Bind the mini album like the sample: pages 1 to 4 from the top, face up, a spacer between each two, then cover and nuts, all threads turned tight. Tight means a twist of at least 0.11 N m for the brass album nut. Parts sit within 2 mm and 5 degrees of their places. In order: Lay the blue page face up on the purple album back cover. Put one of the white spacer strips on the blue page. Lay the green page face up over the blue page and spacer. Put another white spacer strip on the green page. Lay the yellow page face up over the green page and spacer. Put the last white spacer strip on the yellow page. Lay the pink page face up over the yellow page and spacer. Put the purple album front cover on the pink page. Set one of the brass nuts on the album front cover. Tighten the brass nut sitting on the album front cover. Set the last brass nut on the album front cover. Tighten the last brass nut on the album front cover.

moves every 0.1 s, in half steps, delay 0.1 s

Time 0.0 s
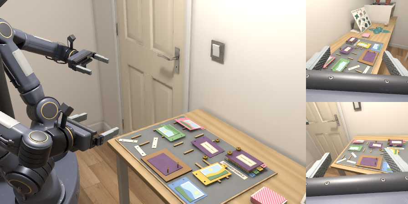C525 R461614459552518583583511445110e363576438 L442614582586516452450512414110e355569551

hold
R500494500 L500494500
R500482500e500482500 L500482500e500482500
R500466500e502464499 L500466500e501464502
R502454499e500454500 L500452500e500454500
R502444499e496456502 L502444499e496456495
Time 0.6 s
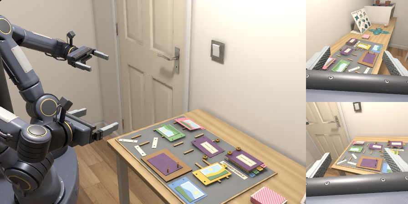C525 R461609459552518583583511445110e362573438 L442609582586516452450512414110e355566551

R500448500e496458502 L500448500e497458497
R500456500e500458500 L500456500e500456500
R500458500e500456500 L500458500e500456500
R500460500e502456499 L502460499e503456501
R500472500e505456497 L502472499e505456506
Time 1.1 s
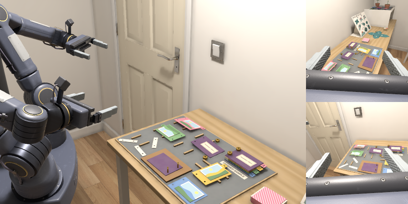C525 R461596459552518583583511445110e362561438 L442596582586516452450512414110e354554551

L500488500
hold
hold
hold
hold
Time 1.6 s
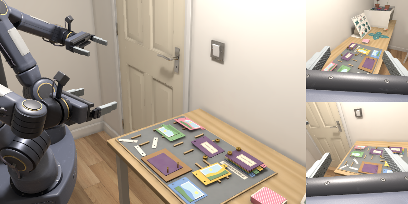C525 R461594459552518583583511445110e363556438 L442594582586516452450512414110e355549551

R512516497492494506484 L516514501499498507484
R523538494482488513500 L536532506498496514500
R539564493468478521500 L559556508497492523500
R547582492456472525500 L576576511496490530500
R556594487448468526500 L593596510493486538500
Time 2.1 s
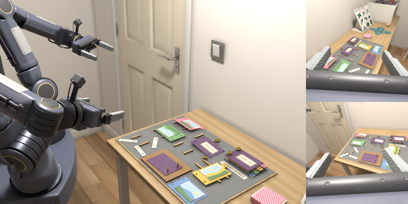C525 R466603458539537584588512454105e372551433 L451602583585526455452504412100e359548555

R560596486446466522500 L601608509495486542500
R569604488447464518500 L602616501499486540500
R579612490449460513500 L596620493502486539500
R584616496448456506500 L587624480506486537500
R588616506446454503500 L579626470509484538500
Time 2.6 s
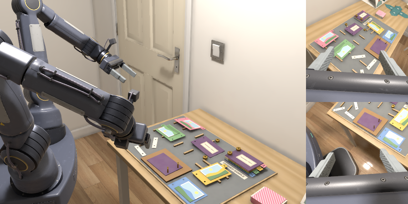C525 R487634455501581559598511484094e418548420 L479635582574557464466487407094e384548578

R590610518450454497500 L567626458510484537500
R590606529455452492500 L557626447514486535500
R588602543459452488500 L546624433520484533500
R585596556462452484500 L534614425523484531500
R580588569467452482500 L518602425524486529500
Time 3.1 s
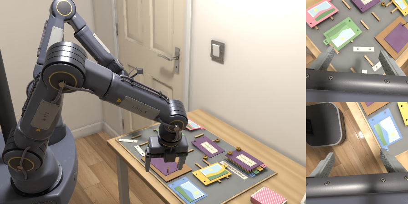C525 R509660462489596524598506520094e450558425 L493665570558579481481490402094e409555586

R574582574474454481500 L511586438522490523500
R563576570478456481500 L508570459513494514500
R553570562482462484500 L508550479
R531554539491478489500 L505524496
R515544519 L501508497
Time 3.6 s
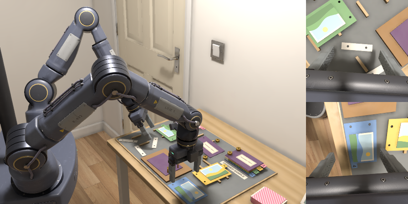C525 R526680480498600501584501555094e472573446 L496684558547588494488500401094e433564579

R503522503
hold
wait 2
R499498498
L497498499
hold
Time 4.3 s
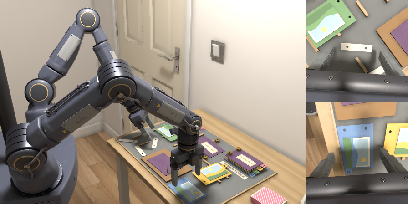C525 R527685481500600500583500556094e475577449 L497684558547588494488500401094e434565581

L497498497
hold
L497498499
hold
R497502499
R497518499
R497536499
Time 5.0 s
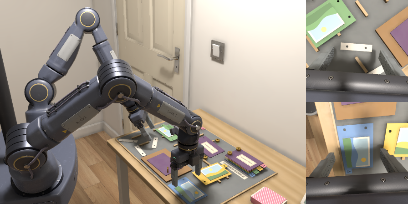C525 R527685481500600501583500556094e475577449 L496684558547588494488500401094e434565581

R498540501
R498536501497502499500
R498528501
R498524501500500500500
R497514499
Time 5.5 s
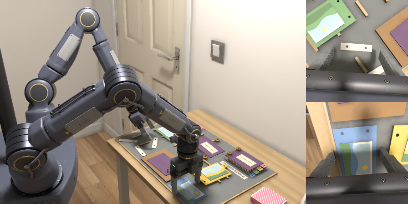C525 R527695481500600499583500555094e479583452 L496684558547588494488500401094e434565581

hold
hold
R497500499500500500481
hold
hold
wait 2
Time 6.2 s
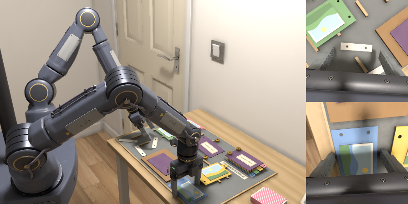C525 R527696481500600500583500555090e479583452 L496684558547588494488500401094e434565581

hold
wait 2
R500476500
R498452501
R494434507500494500500e479468488
R490432511500486500500e479470488
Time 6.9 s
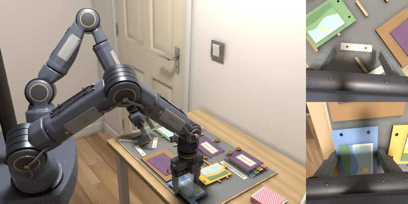C525 R527690481500600500583500556084e476578450 L496684558547588494488500401094e434565581

R487450515500462500500e485480487
R484474518500438500500e495494489
R483490521500426500500e502502490
R482494524500422500500e505504491
R479496525500422500500e506506493
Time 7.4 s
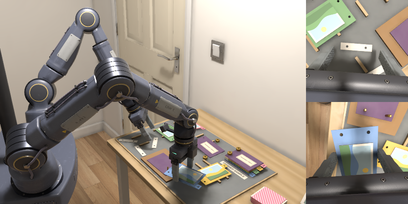C525 R524681486500600500555500583084e474575448 L496684558547588494488500401094e434565581

R478498528500422500500e506508495
R478498528500424500500
R478496528500424500500
R478496528500422500500
R479496525500422500500
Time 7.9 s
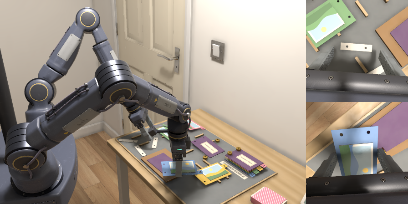C525 R519680493500600500488500599084e475576446 L496684558547588494488500401094e434565581

R479498525500422500500
R479498527500424500500
R478496528500424500500
R478496528500422500500e511516495
R479496525500422500500
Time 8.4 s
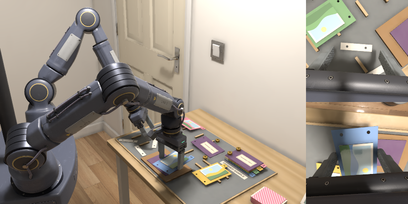C525 R513680501500600500422500563084e476579446 L496684558547588494488500401094e434565581

R479498525500424500500
R479496527502424499500
R479498527500422500500
R481500522500424500500
R481500522500422500500
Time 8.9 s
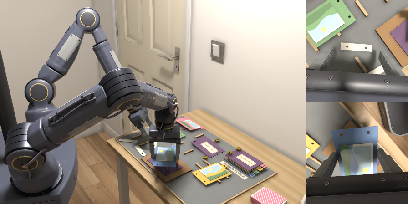C525 R508680508500600500400500497084e479582446 L496684558547588494488500401094e434565581

R484500518500424500500
R486504517500428500500e513524500
R484512518500450500500
R484518518500476500500
R488512512
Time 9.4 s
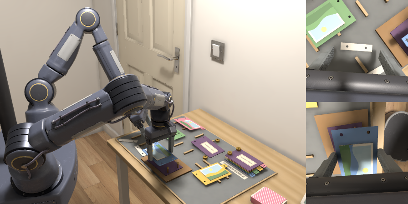C525 R504682513500600500418500443084e481587448 L496684558547588494488500401094e434565581

hold
hold
hold
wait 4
R515502500
R532506503502498499500
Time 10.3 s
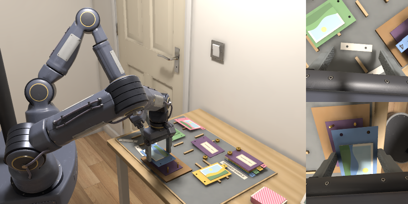C525 R504683514500600500418500442084e481587448 L496684558547588494488500401094e434565581

R532512503
R522516501500500500500
R511520499
R502520499
R497512499
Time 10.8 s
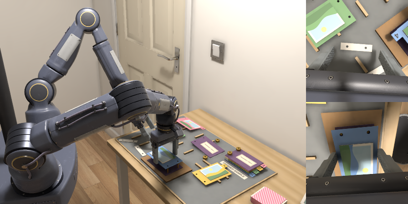C525 R510686515500600500419500442084e484592450 L496684558547588494488500401094e434565581

R497506499
hold
hold
R497500499
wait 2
R500500500
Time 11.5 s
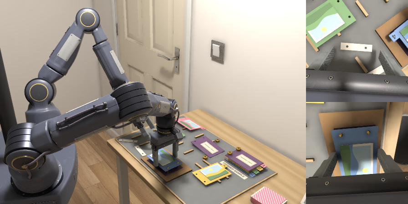C525 R510689515500600500419500442084e484593450 L496684558547588494488500401094e434565581

hold
hold
hold
R497506499503500501500
R497514499
R497518499
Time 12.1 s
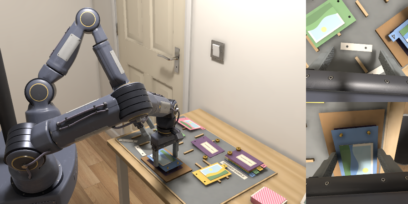C525 R510690515499600501419500442084e484594450 L496684558547588494488500401094e434565581

R499514498501500502510
R499508498501500502508
hold
hold
hold
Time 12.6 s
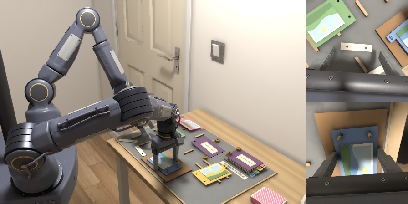C525 R510693514498600502419499442089e485595450 L496684558547588494488500401094e434565581

hold
hold
hold
R497476499 L512514497
R497454497500498500460 L524530495502498499500
R492440493500490500460 L525538497
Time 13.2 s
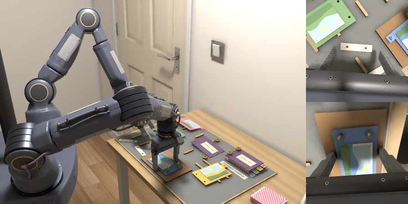C525 R510690514498600502419500442085e484593450 L498686558547588494488500401094e437568582

R485442483496476502460e489478476 L519534498
R478454471493456503464 L510528498
R474472463489438505500 L503522497499500498481
R471480456486428504500 L500514500
R470484454487428501500
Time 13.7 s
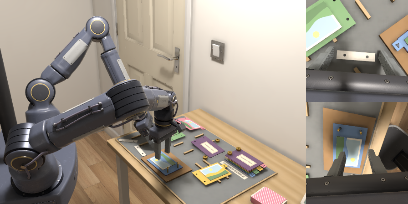C525 R506679509497600496440495420039e482588445 L502694557548588495489500401094e442575585

R472484453487428500500
R472484453486428498500
R474484457487428495500
R474484457489428494500e484480470
R474484457489428494500e481480465
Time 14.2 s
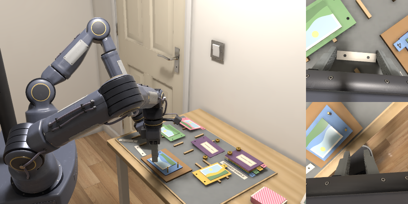C525 R499675498505599484500484401028e478582439 L502695557548588495489500401084e442576586

R476484458490430492500
R474484459491428491500
R473484462493428490500 L497498499
R476484463494430487500
R476482463494428487500e453470445
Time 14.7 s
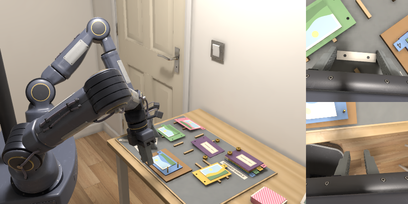C525 R493671487524596485559473424028e470575429 L502695557548588495489500401084e442576586

R475484465497428488500e446472439
R477486469499430487500e439472440
R479490474500430487500
R482496480501434488500
R488508484503454492500
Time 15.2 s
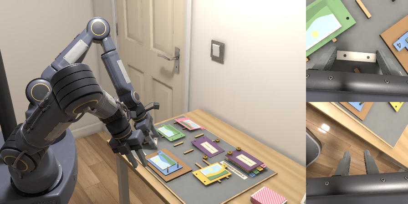C525 R487667478540592504589462475028e455567414 L502695557548588495489500401084e442576586

R495516485503476497500
R498514492500492500500
hold
hold
R497498499
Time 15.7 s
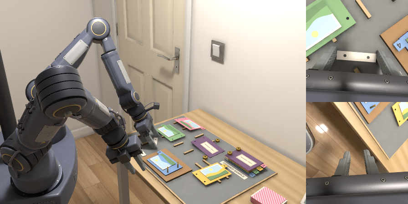C525 R486670475541590514591459495028e450566409 L502695557548588495489500401084e443576586

L497494499
L498476501
L497456499500502500500
L500448491500504500500
L502454481501508502500
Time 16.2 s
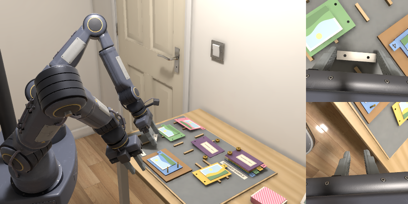C525 R486670475541590513591459495028e450566409 L502689557548588494488500401084e440571583

L507458477500510500500
L511458466501514497500e496458381
L518472430502534499500e508480375
L532484384500554500500
L536494362501564502500
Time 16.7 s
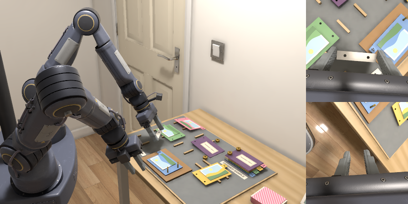C525 R486670475541590513591459495028e450566409 L507679541545588482463500407084e440561551

L538494357500568500500
L534496368499566498500
L529500385499560498500
L520510418499540498500
L511518451498520501500
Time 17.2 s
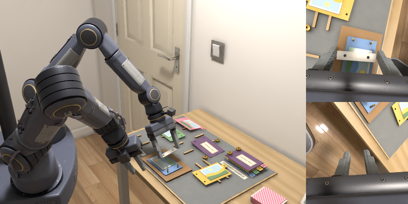C525 R486670475541590513591459495028e450566409 L515680510530588463421501439084e447568536

L504514480498506501500
hold
L499498503499500498500
hold
hold
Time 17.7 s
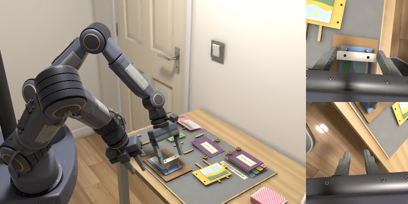C525 R486670475541590514591459495028e450566409 L516682507529588461419500441084e448570535

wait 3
L497498503
hold
hold
L498498501
hold
L502500495
L508506483
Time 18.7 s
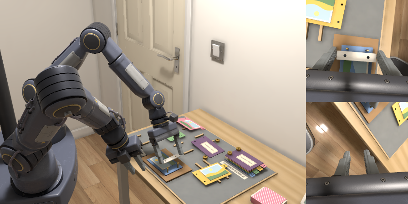C525 R486670475541590514591459495028e450566409 L516682507529588461419500441084e448570535

L510512480
L508516488
L502516495
L500518500
L498514501
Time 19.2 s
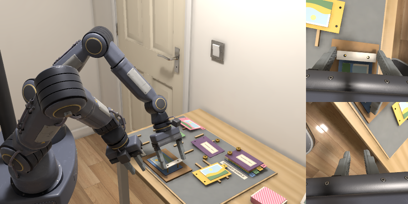C525 R486670475541590514591459495028e450566409 L518685504529588461419500441084e451574533

L496508502
L496502502
L498502501
hold
hold
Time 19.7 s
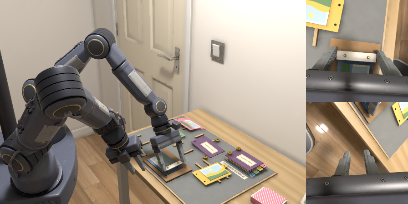C525 R486670475541590514591459495028e450566409 L518687504529588461419500441084e452575534

L498500501
hold
L498500501
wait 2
L498512501
L496522502500500500510
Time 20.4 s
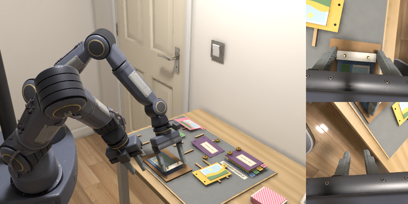C525 R486670475541590514591459495028e450566409 L518688504529588461419500441084e452575534

L496516502500500500508
L498502501
hold
hold
hold
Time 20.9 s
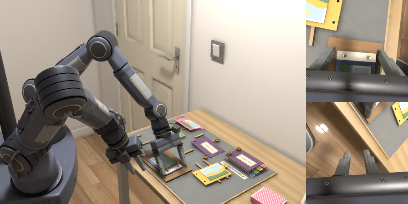C525 R486670475541590514591459495028e450566409 L518691504529588461419500441092e454577534

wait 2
L498478501
L498456505500500500503
L496442528499502498500
L495446560497502499500
L496462597497502497500
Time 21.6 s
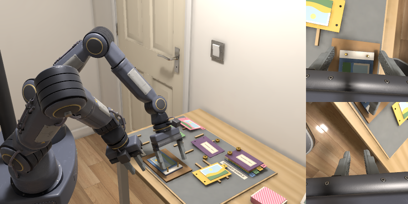C525 R486670475541590514591459495028e450566409 L518684506529587461419501442092e450573535

L494484622495504498503
L493496633494504496503
L492498636494504496500e499506589
L492496631494506496500
L493496633496504495500
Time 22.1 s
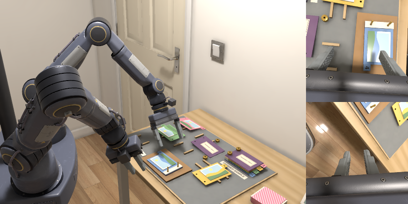C525 R486670475541590514591459495028e450566409 L517679536530585456417500444095e448569556

L494496635496504495500
L493498633495504498500
L493502620495504498500
L496510601495504498500
L502520561497502497500
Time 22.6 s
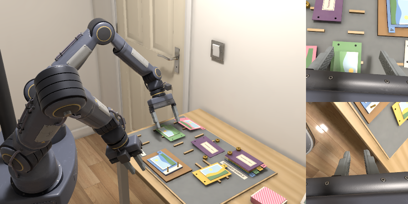C525 R486670475541590514591459495028e450566409 L515679573530581450415500448095e447577579

L507528525
L505520502
hold
hold
hold
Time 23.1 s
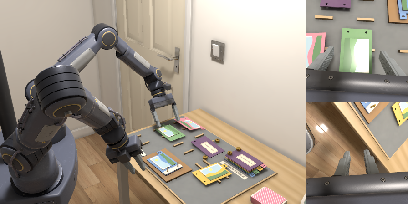C525 R486670475541590513591459495028e450566409 L516683578531581449414500448095e449581581

L497500499
hold
L503506492503500503500
L512518479509496505500
L516528473512494508500
L513530476510494508500
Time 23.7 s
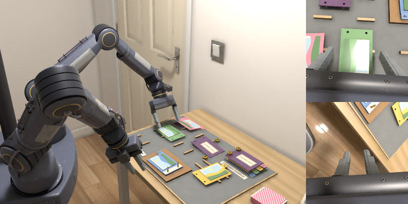C525 R486670475541590513591459495028e450566409 L518685576530582452415500447095e451581579

L510530482507496506500
L505528491
L501518497
L498508501
hold
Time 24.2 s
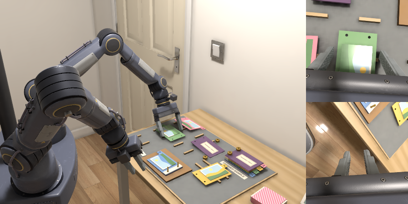C525 R486670475541590513591459495028e450566409 L520693572528586457417499445095e455585574

hold
L498498501500500500480
hold
hold
hold
hold
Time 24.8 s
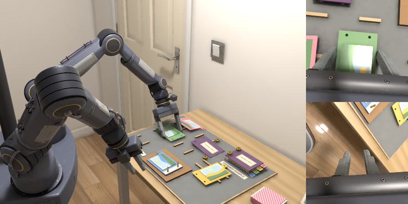C525 R486670475541590513591459495028e450566409 L520693572528586457417499445084e455585575

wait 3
L497480499
L497458497
L495438485
L493434466e480454465
L485452430
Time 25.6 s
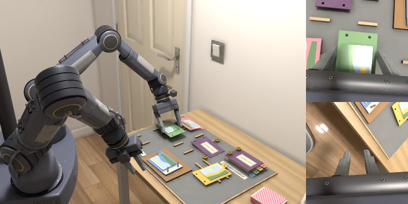C525 R486670475541590513591459495028e450566409 L520686571528586457417499445084e453580573

L481476396500498500500
L476492381
L475494379500496500500
L474496377
L474494377500498500500
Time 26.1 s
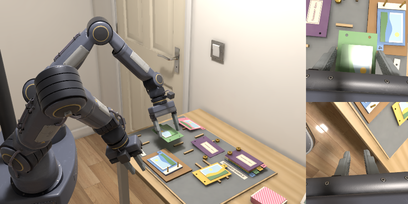C525 R486670475541590513591459495028e450566409 L515679543529586458418500443084e447568557

L478498391500498500500
L481504407500496500500
L485512434
L491518467
L496514486
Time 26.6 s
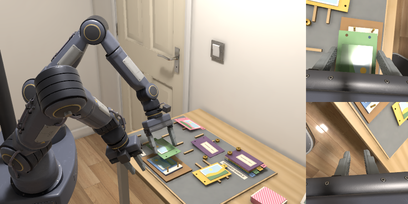C525 R486670475541590514591459495028e450566409 L510680519530586459419500441084e447567547

L497506497
hold
hold
L504500485
L509506472
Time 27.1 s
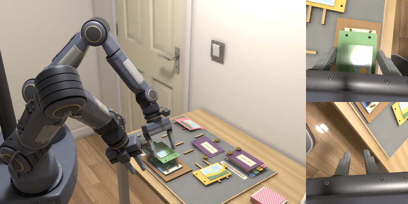C525 R486670475541590514591459495028e450566409 L510682518530586459419500441084e447568547

L507512472
L501516484499500498500
L499518494
L498520501
L498514501
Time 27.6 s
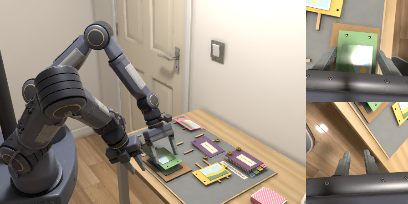C525 R486670475541590514591459495028e450566409 L511687513530586459419500441084e451571546

hold
L498500501
L498500501
hold
L498500501
L498502501
hold
